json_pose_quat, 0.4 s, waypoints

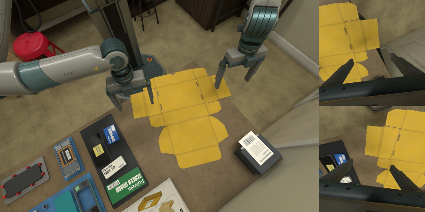R 566 -176 132, 19 -7 -98, 35 94 0, 128. L 715 229 134, 20 -7 -98, 35 94 0, 128. Base. Camera 834 -190 718, -33 15 -93, 54 84 -6
{"right": {"position": [0.566, -0.176, 0.132], "rotation": [0.103, 0.175, 0.979, -0.019], "gripper": 0.128}, "left": {"position": [0.715, 0.229, 0.134], "rotation": [0.104, 0.175, 0.979, -0.019], "gripper": 0.128}, "base": [0.000, 0.000, 0.000]}

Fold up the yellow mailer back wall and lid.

{"right": {"position": [0.568, -0.177, 0.127]}, "left": {"position": [0.718, 0.228, 0.128]}}
